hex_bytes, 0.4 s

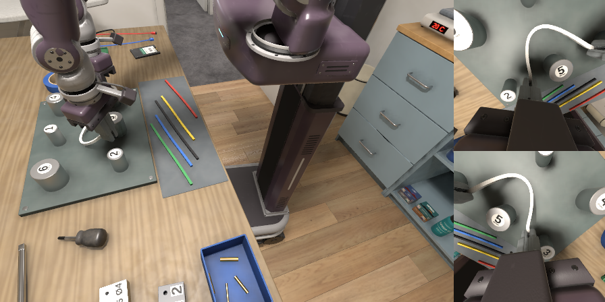R -305 423 525, 4 99 -10, -92 7 38, 4. L -252 422 395, 2 99 11, 29 -11 95, 4. Base. Camera 1317, 5 76 64, 100 -6 0

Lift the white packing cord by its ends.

7F57DC82A80E804884FFF7DD82C82A7ED80A762FFF800800800
